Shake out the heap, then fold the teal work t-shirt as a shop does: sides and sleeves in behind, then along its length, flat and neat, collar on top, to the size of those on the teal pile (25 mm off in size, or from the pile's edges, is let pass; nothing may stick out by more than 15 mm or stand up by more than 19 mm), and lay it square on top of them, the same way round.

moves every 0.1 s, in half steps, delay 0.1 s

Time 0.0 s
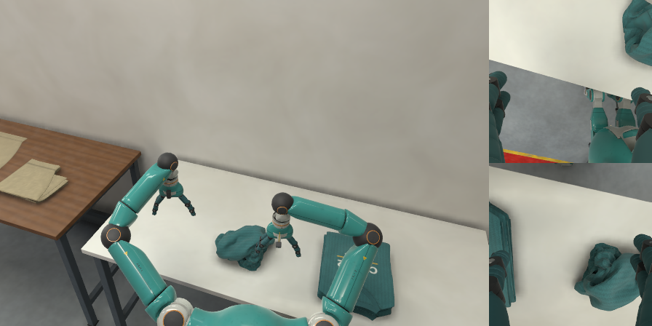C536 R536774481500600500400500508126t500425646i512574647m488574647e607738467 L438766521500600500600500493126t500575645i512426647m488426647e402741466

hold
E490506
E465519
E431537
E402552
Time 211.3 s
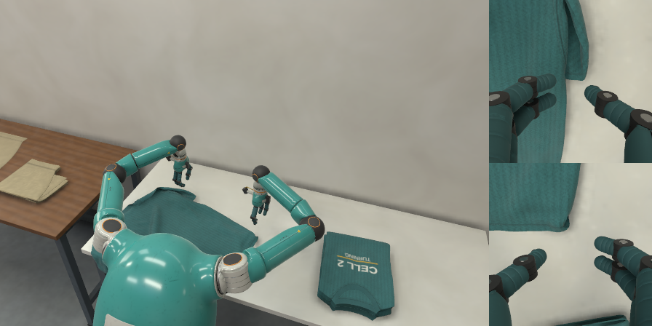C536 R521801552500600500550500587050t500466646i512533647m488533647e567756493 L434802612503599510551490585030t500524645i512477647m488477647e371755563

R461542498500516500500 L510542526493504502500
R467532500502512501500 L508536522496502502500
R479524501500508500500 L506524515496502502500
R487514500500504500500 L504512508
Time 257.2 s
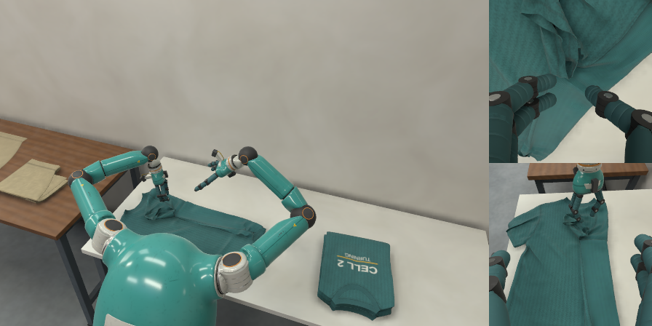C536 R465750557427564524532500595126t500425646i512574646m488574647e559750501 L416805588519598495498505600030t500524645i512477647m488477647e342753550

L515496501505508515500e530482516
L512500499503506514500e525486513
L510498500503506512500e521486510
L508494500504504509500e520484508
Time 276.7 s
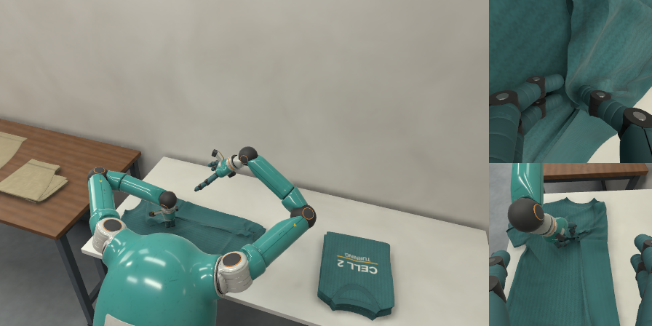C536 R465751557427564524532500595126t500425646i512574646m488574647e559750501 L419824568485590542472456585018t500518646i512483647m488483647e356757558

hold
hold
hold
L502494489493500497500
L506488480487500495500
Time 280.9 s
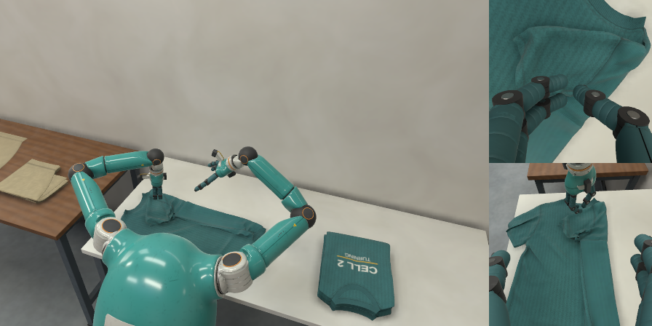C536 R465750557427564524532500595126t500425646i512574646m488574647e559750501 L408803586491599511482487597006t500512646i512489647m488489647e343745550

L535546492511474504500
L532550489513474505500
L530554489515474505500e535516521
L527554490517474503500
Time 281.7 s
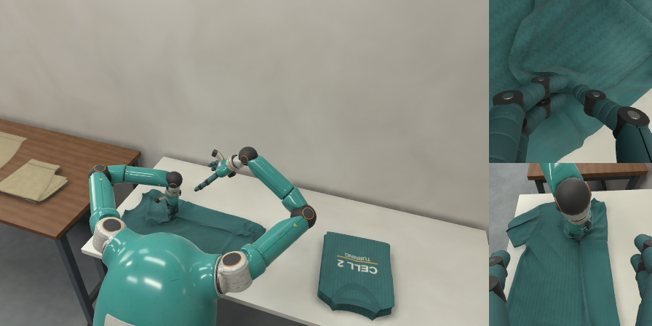C536 R465751557427564524532500595126t500425646i512574646m488574647e559750501 L419823583479595523452470582006t500512646i512489647m488489647e358754559

hold
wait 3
L505500495
L508500490
L513502485
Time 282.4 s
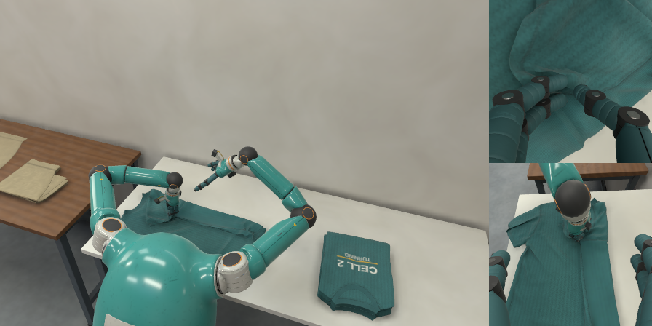C536 R465751557427564524532500595126t500425646i512574646m488574647e559750501 L419823582479595523452470582006t500512646i512489647m488489647e358754559

L517502482
L518502480
L518504480
L518506480
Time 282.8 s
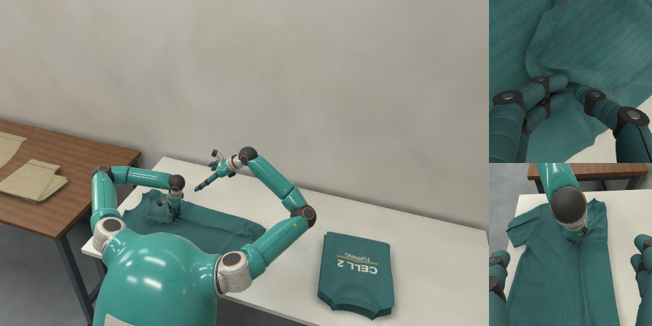C536 R465751557427564524532500595126t500425646i512574646m488574647e559750501 L422823579479595523452470582006t500512646i512489647m488489647e361755560

L516508480
L516508480
L516508480
L519508482
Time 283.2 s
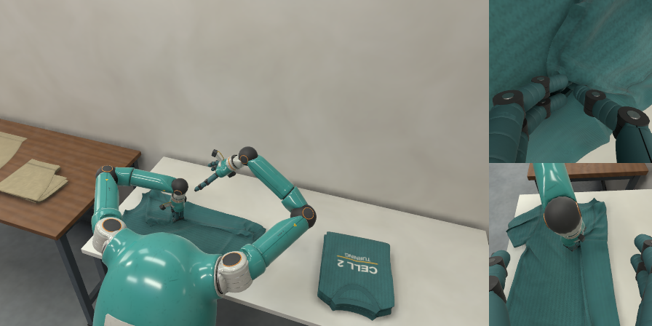C536 R465751557427564524532500595126t500425646i512574646m488574647e559750501 L426825574479595523452470582006t500512646i512489647m488489647e364756561

L518506480
L518504480
L520504479
L520504479
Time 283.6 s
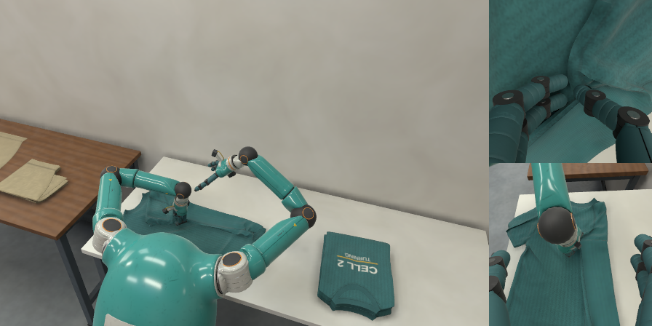C536 R465751557427564524532500595126t500425646i512574646m488574647e559750501 L430826570479595523452470582006t500512646i512489647m488489647e369758562

L516502480
L513498485
L512492487
L510486490
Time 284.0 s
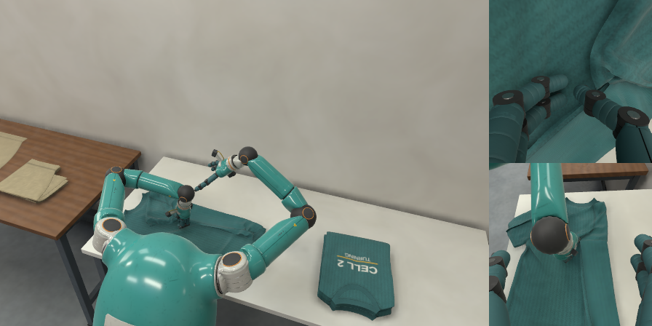C536 R465751557427564524532500595126t500425646i512574646m488574647e559750501 L434826566479595523452470582006t500512646i512489647m488489647e373759563

L508480490e511482502
L508474490
L507470492
L505472495
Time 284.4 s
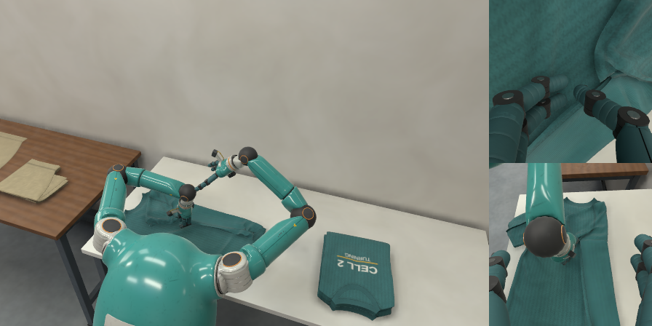C536 R465751557427564524532500595126t500425646i512574646m488574647e559750501 L436822564479595523452470582006t500512646i512489647m488489647e375756564

L502478498
L500488500
hold
hold
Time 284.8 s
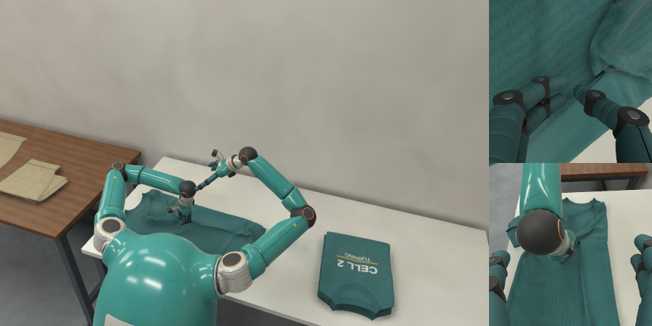C536 R465750557427564524532500595126t500425646i512574646m488574647e559750501 L436817563479595523452470582006t500512646i512489647m488489647e375754564

L486492501498504498500
L470482502495510497500
L452474506491516496500
L442466506489520494500
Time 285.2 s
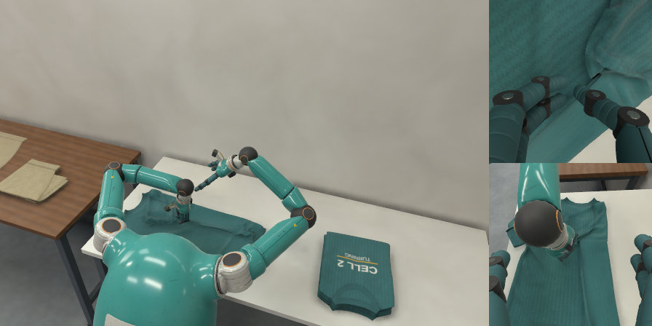C536 R466751557427564524532500595126t500425646i512574646m488574647e559750501 L433815563481596522454472584006t500512646i512489647m488489647e371752563

L436462508489522494500
L434462508489524494500
L436462506487524495500
L436462506487522495500
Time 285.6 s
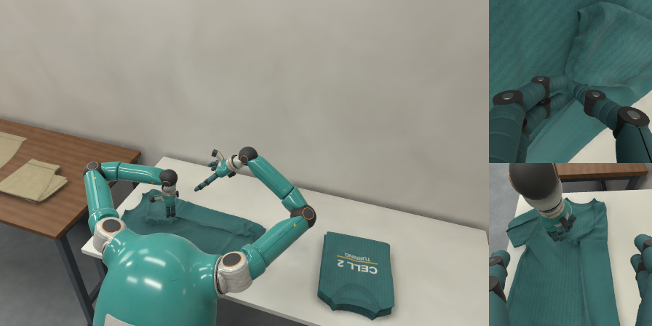C536 R465751557427564524532500595126t500425646i512574646m488574647e559750501 L420808565489598516468481593006t500512646i512489647m488489647e352748555

L436462508487522495500
L434462508487522495500
L436462508487524495500
L438464507489522494500
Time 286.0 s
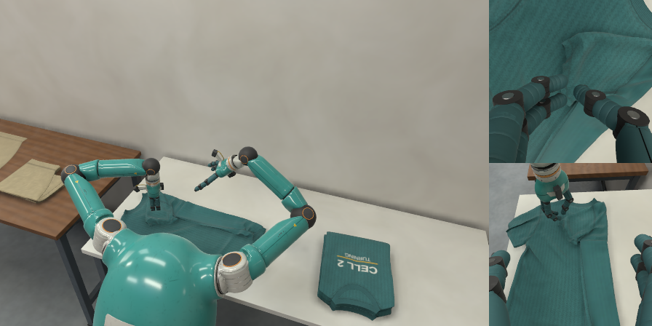C536 R465751557427564524532500595126t500425646i512574646m488574647e559750501 L406799566495600508483492598006t500512646i512489647m488489647e336743544

L450470507491518496500
L464478504491514498500
L482488502
L494498501
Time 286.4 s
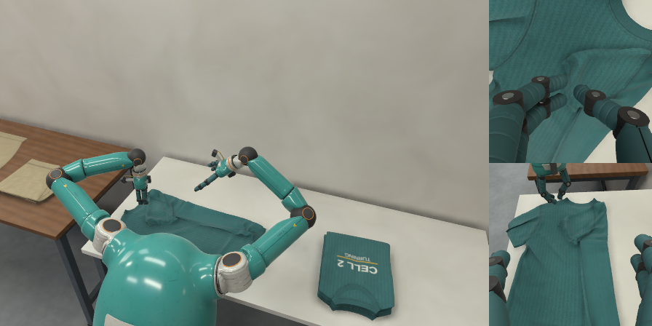C536 R465750557427564524532500595126t500425646i512574646m488574647e559750501 L395793567500600501497499600006t500512646i512489647m488489647e328740535

hold
hold
L500500500 B499500500
B491496500
B478489500
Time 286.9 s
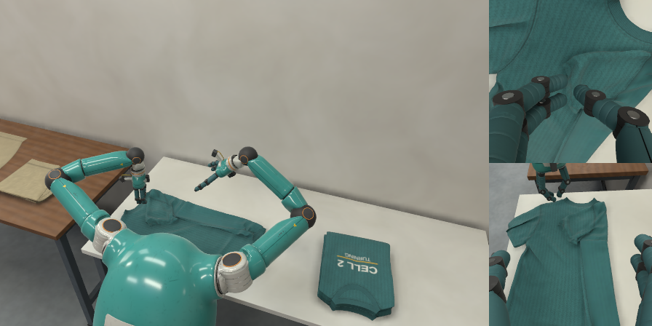C536 R465751557427564524532500595126t500425646i512574646m488574647e559750501 L395793567500600500498500600006t500512646i512489647m488489647e328740534

B465483499
B457479499
B456479499
B463482499
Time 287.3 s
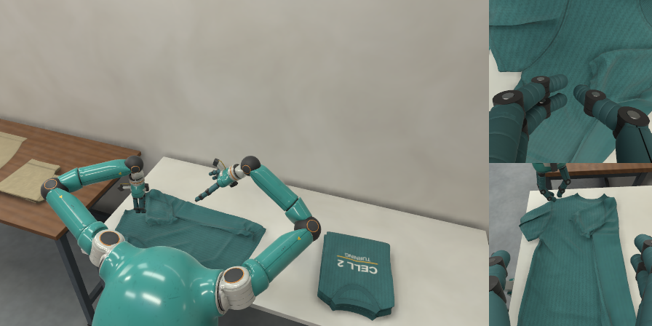C536 R468750539427564524532500595126t500425646i512574646m488574647e561750486 L397792550500600500498500600006t500512646i512489647m488489647e330740520

B477489499
B492496500
hold
hold
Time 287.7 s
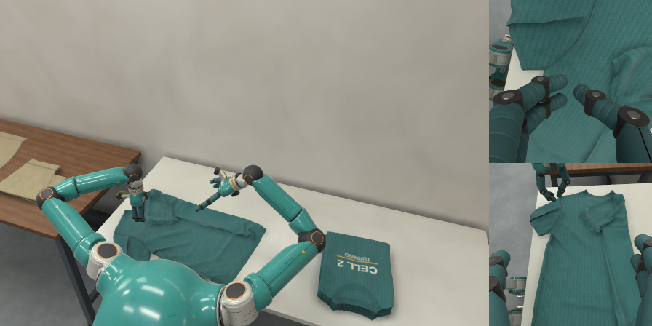C536 R470750529427564525532500595126t500425646i512574646m488574647e563750474 L399792540500600500498500600006t500512646i512489647m488489647e332740508

hold
hold
hold
hold
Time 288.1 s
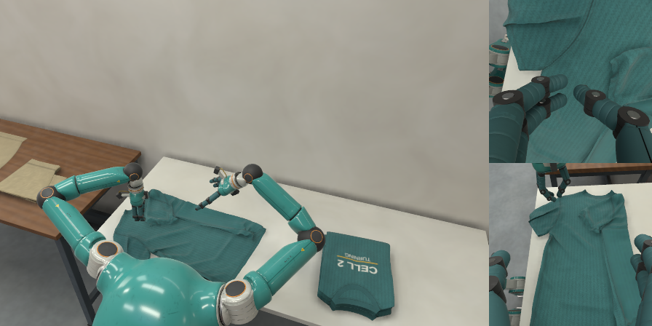C536 R469750530427564525532500595126t500425646i512574646m488574647e563750474 L399792541500600500498500600006t500512646i512489647m488489647e332740508

R503512495499500494500t500501500i500498500m500498500 L492500500500502500500t500501500i500499500m500499500
R507526484495500489500t500510500i500490500m500490500 L484500493t500509500i500491500m500491500
R511542473492502483500t500511500i500488500m500489500 L473502489500504500500t500517500i500483500m500483500
R512554469491502477500t500510499i500489499m500489499 L469504488500506500500
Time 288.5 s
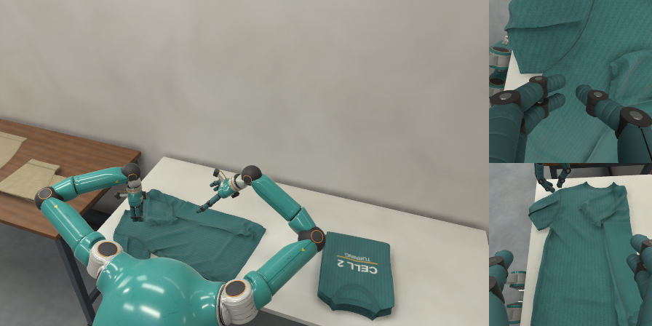C536 R470754528431569523532501595119t500431646i512567647m488567647e563750474 L396792540500600500499500600015t500517646i512485647m488485647e331740507

R513558466491502475500t500507499i500489499m500490499 L466506487500506500500
R513558466491502475500t500507500i500488500m500489500 L466506487500506500500
R511560465490502473500t500506500i500487500m500488500 L466508487500506500500
R511558465490500473500t500506499i500487500m500487500 L468510486500506500500
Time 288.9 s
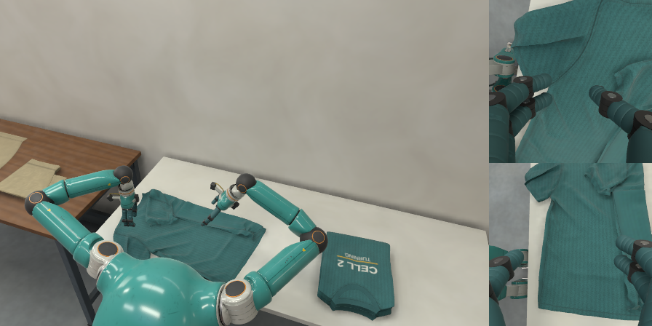C536 R474767520445581519534501594094t500442646i512553646m488554647e565749472 L389794537500600500504500600039t500529646i512472647m488473647e326738499

R509558465491500475500t500507500i500487500m500488500 L470510484500508500500
R506558464491502475500t500508500i500487500m500488500 L472510484500508500500
R506558464491502475500t500509500i500488500m500488500 L474512483500506500500
R506558464491502475500t500509500i500488500m500488500e490494510 L476512483498506500500
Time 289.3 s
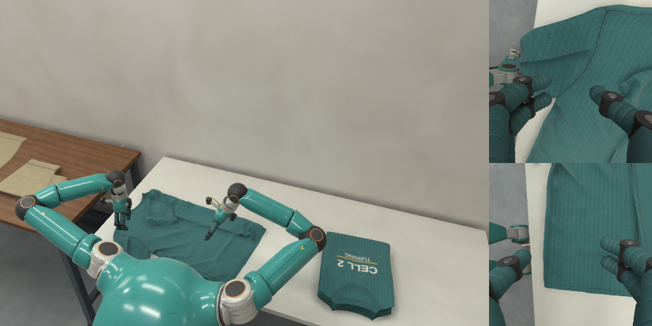C536 R476780512461591513535501594070t500450646i512537646m488539647e564748473 L383796534500600500509500600040t500529646i512472647m488472647e322736491

R505558464491504475500t500510500i500488500m500488500e488492513 L476514483500508500500
R504558462491504475500t500509500i500495500m500490500 L477518480500510500500
R502558461491502477500t500512500i500495500m500495500 L477520480500510500500
R502556461491502477500t500512500m500496500 L478522482500510500500
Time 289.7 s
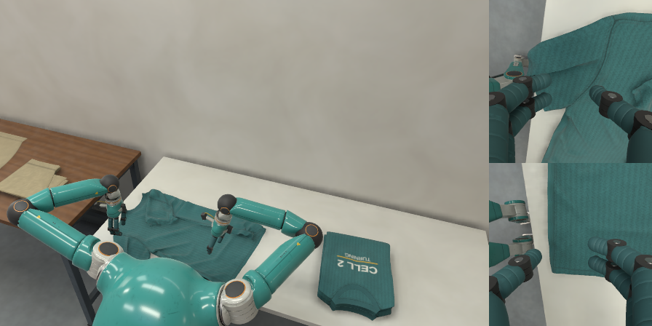C536 R477793504479597507537501593047t500462646i512526646m488526647e561747476 L378799530500600500516500599040t500529646i512472647m488472647e320735484

R502558463491504477500t500512500 L480526482500508500500
R500556463493504477500t500502500i500497500m500496500 L482526481500508500500
R499544467494502481500t500505498i500493499m500494499 L486522483500508500500
R499530478495502487500t500503499i500499500m500499500 L491516488
